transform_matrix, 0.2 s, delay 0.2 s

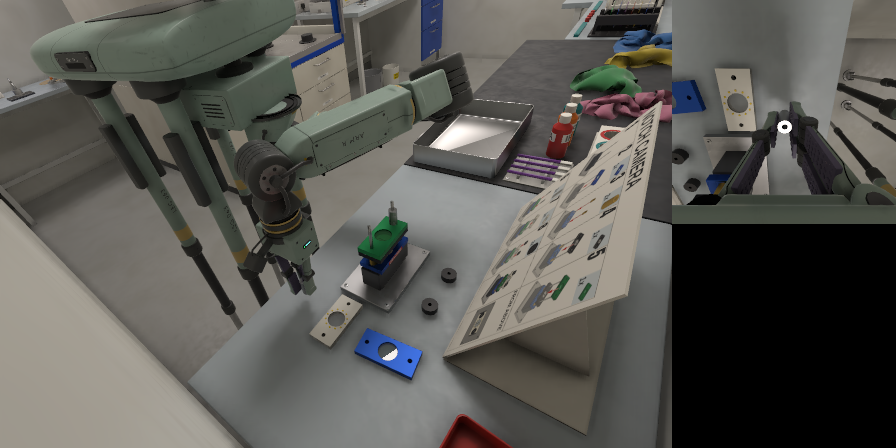R 408 -240 60, 0 1 -100, -99 14 0, 13. Base. Camera 722 -529 532, -46 62 -64, 86 48 -16
matrix: -0.143 -0.990 0.002 0.408 -0.990 0.143 0.008 -0.240 -0.008 -0.001 -1.000 0.060; gripper: 0.013
base: 0.000 0.000 0.000

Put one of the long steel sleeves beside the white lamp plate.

matrix: -0.146 -0.989 -0.001 0.399 -0.989 0.146 0.001 -0.247 -0.001 0.001 -1.000 0.027; gripper: 0.009
